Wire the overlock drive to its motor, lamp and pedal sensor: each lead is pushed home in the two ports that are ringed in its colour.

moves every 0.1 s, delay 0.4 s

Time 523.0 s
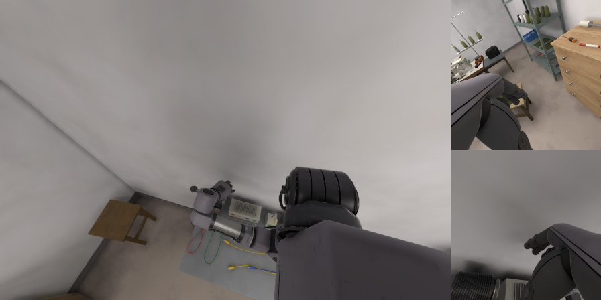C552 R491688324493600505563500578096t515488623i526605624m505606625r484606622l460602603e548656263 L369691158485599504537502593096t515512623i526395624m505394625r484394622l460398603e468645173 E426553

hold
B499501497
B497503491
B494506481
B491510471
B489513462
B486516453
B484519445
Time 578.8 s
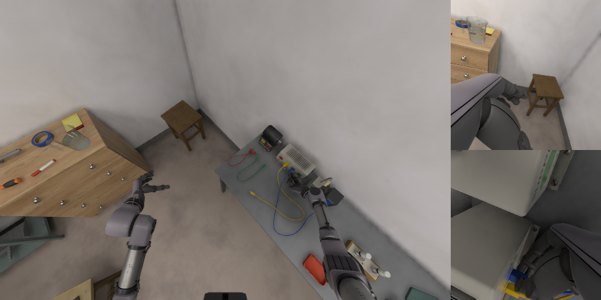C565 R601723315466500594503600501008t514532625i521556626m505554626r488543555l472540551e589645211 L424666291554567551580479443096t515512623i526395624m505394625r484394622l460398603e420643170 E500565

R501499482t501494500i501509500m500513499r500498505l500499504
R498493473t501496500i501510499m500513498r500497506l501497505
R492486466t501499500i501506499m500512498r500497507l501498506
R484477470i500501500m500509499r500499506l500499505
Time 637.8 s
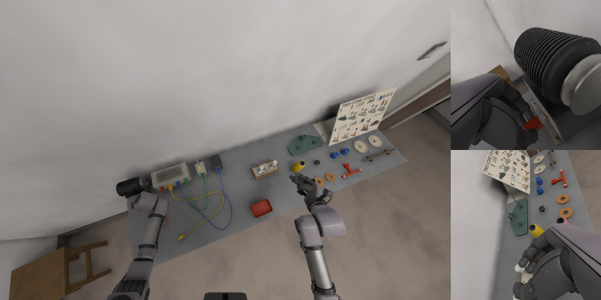C565 R576663292447543573580553527022t515528624i522566625m505565625r489540566l473538559e575643169 L383720276496598520597499523011t516467624i522440625m505442624r488457556l472460551e426651195 E500565

L498499506
Lt502476490i499513495m500513493
Lt503472488i499515494m500515492
Lt504469486i499516493m500516491
Lt505467485i499517493m500517491
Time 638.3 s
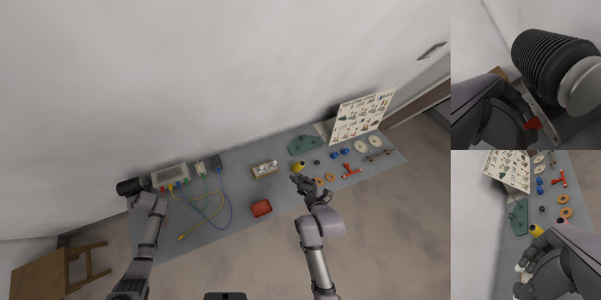C565 R576663292447543573580553527022t515528624i522566625m505565625r489540566l473538559e575643169 L382720277496598519598499521011t516467624i522440625m505442624r488457556l472460551e425651196 E500565

L500499504
L499499506
L499498509
L499498511
L499498512
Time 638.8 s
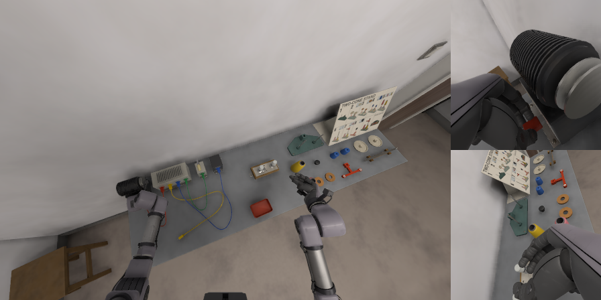C565 R576663292447543573581553527022t515528624i522566625m505565625r489540566l473538559e575643169 L382720278496598519598499521011t515467623i522441625m505442624r488457556l472460551e425651197 E500565

L499497514501501500500
L499497515
L500498514
L500499512
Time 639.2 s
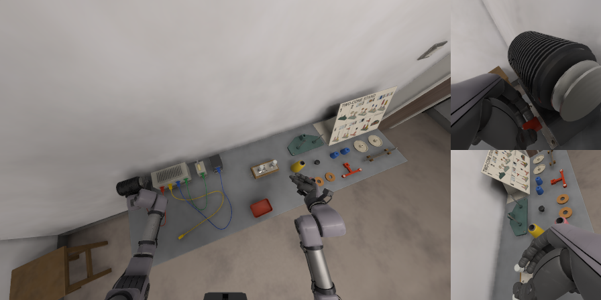C565 R576663291447543573581553527022t515528624i522566625m505565625r489540566l473538559e575643169 L382720279496598519598500522011t514467624i522441625m505442624r488457556l472460551e425651198 E500565

L500498511
L499496510
L499495511t505467484m500515492
L500494511
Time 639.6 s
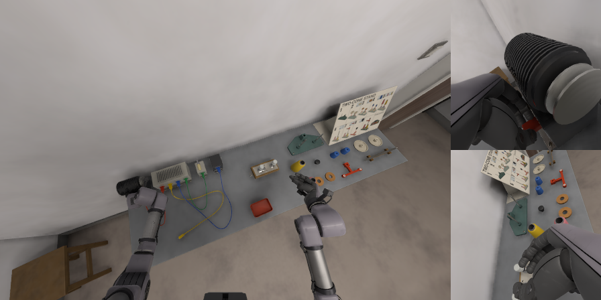C565 R576663291447543573580553527022t515528624i522566625m505565625r489540566l473538559e575642169 L382720280496598518598500521011t514467623i522440625m505442624r488457556l472460551e425651200 E500565

L502496512
L503497511
L501498507
L500499502
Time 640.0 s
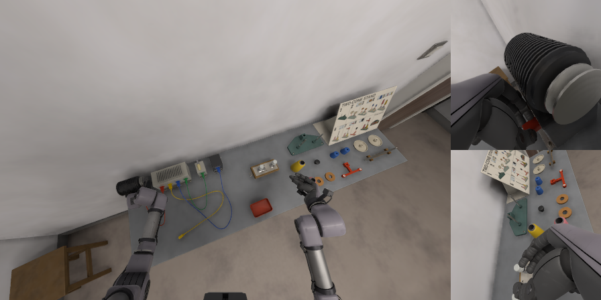C565 R576663291447543573581553527022t515528624i522566625m505565625r489540566l473538559e575642169 L382720280497598518598500521011t514467624i522440625m505442624r488457556l472460551e425651200 E500565

L499500500
L500501499
L500500499
L500500499
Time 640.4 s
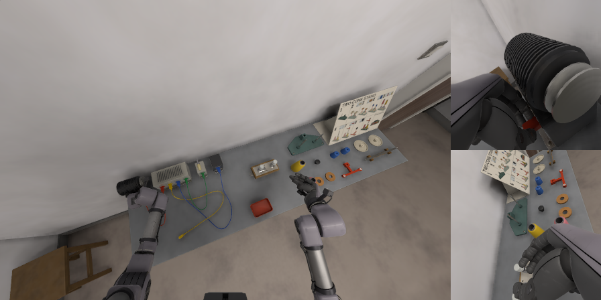C565 R576663291447543573580553527022t515528624i522566625m505565625r489540566l473538559e575642169 L382720280496598518598500521011t514467623i522440625m505441624r488457556l472460551e425651200 E500565

hold
hold
hold
L500500501t502475490i499513495m500512494
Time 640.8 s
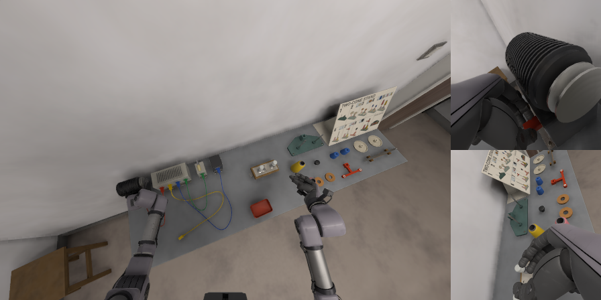C565 R576663292447543573580553527022t515528624i522566625m505565625r489540566l473538559e575643169 L382720279496598520598499521011t515467623i522440625m505442624r488457556l472460551e425651198 E500565

L500500502t501491497i500504498m500504498
L500500501t500501500i500499500m500499500
L500500500
Li500499500m500499500
L501499500t500500499i500499500
L501494497t500502500i500497500m500497500
